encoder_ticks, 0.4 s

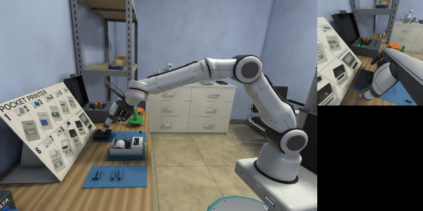R joints 14 34 76 -66 53 112, 813 -306 80, 56 -8 -83, -15 -99 0, 78, tips 21 -2 177, 21 134 178, 9 62 105, -14 57 94, -30 56 85. Torso joints 329. Camera 741 499 426, -22 -93 -30, -98 22 4
2204,2435,2914,1302,2654,3323,78,21,-2,177,21,134,178,9,62,105,-14,57,94,-30,56,85,329

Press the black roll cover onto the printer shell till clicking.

2209,2465,2918,1273,2623,3378,78,21,-2,177,21,134,178,9,62,105,-14,57,94,-30,56,84,329
